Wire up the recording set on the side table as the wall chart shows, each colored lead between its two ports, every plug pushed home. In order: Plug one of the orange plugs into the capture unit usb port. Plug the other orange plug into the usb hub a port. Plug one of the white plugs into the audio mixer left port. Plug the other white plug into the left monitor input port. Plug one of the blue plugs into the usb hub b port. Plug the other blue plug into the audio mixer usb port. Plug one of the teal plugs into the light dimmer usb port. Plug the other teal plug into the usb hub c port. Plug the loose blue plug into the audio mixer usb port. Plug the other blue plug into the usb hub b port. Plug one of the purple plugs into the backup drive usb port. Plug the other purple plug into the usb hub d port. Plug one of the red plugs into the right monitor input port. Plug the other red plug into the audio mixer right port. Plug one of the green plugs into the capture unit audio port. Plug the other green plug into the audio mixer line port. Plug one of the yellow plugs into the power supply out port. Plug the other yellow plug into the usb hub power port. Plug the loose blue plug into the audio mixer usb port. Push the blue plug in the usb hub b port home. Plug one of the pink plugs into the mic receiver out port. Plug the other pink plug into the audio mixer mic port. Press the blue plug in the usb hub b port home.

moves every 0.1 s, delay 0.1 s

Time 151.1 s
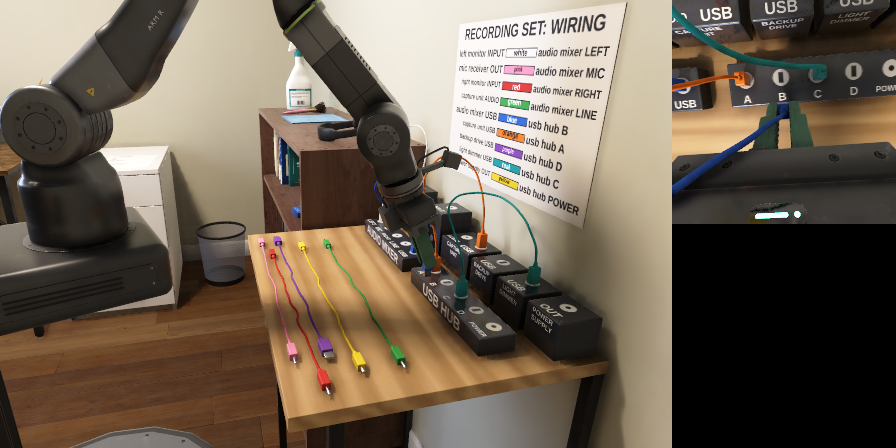C520 R540582432536593510527500404011e470449439

R511509504
R503506501
hold
hold
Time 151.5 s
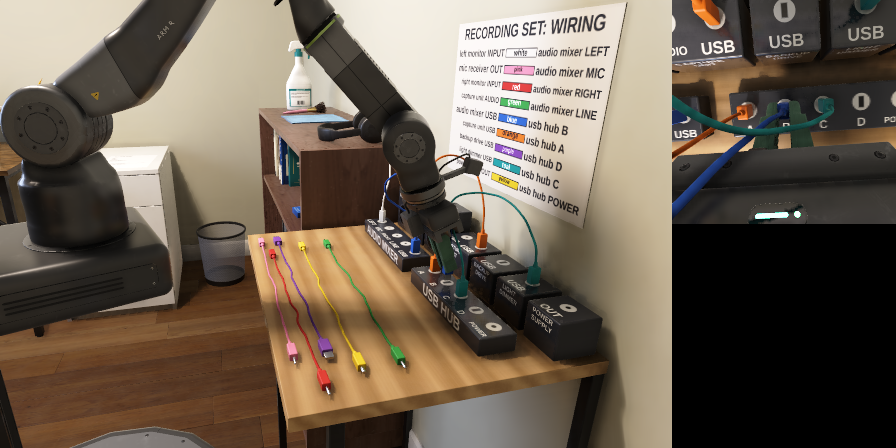C520 R548586434536593510527500404011e475454440

hold
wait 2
R499501500
R499502500
R499504500
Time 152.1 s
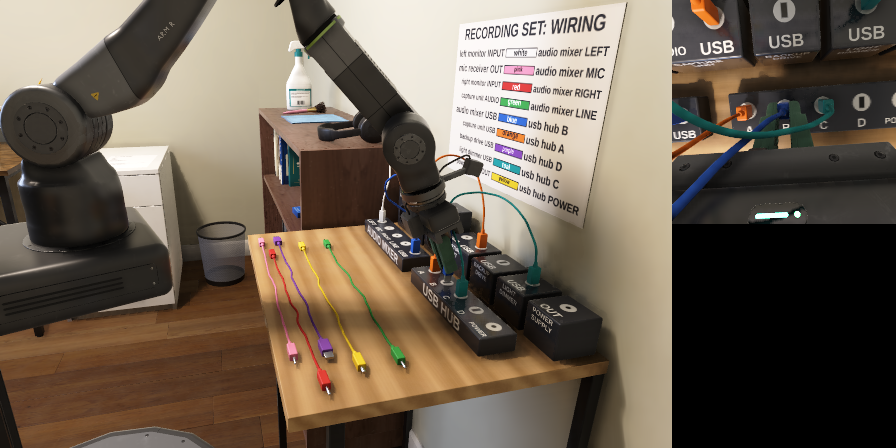C520 R548586434536593510527500404011e475455440

R499504500
R499504500
R499505500
R499506500
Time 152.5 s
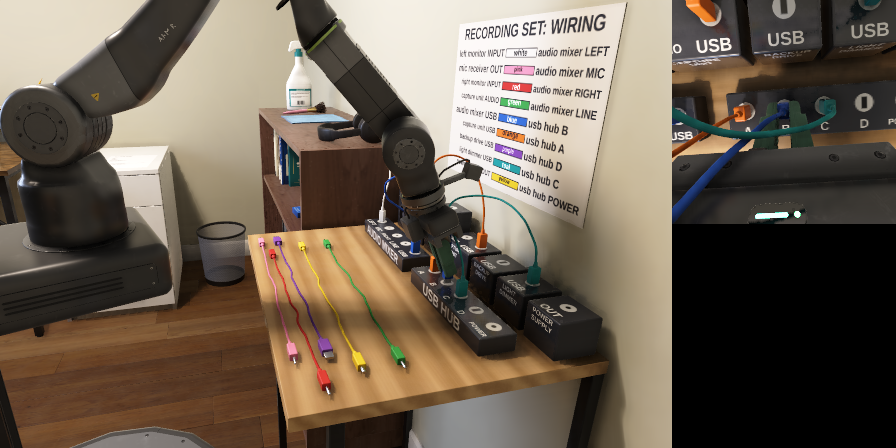C520 R548588434536593510527500404011e476456440

R499507500
R499508500
R499509500
R499509500
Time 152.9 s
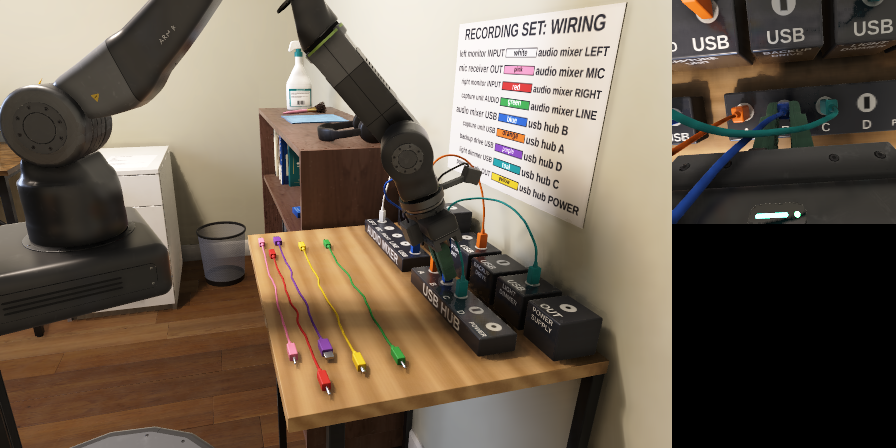C520 R548589434537592510527500404011e477457440

R499509500
R499511500
R500500500
hold
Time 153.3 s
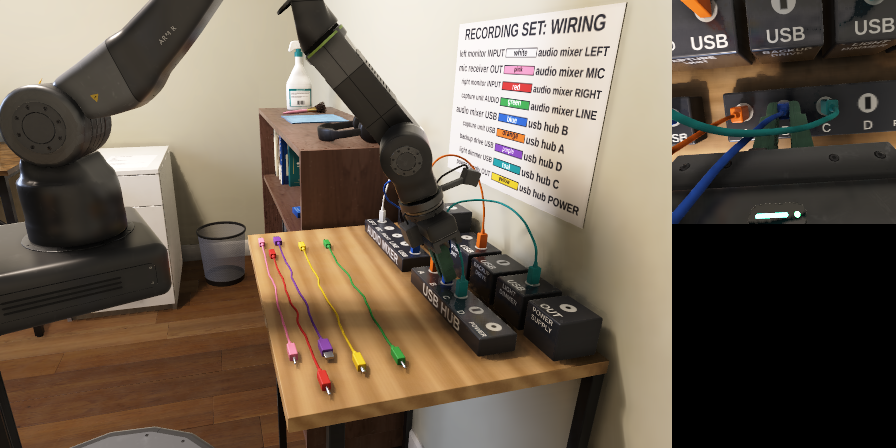C520 R548590434537592510527500404011e477457440

R499500500
R499500500500500499500
hold
hold
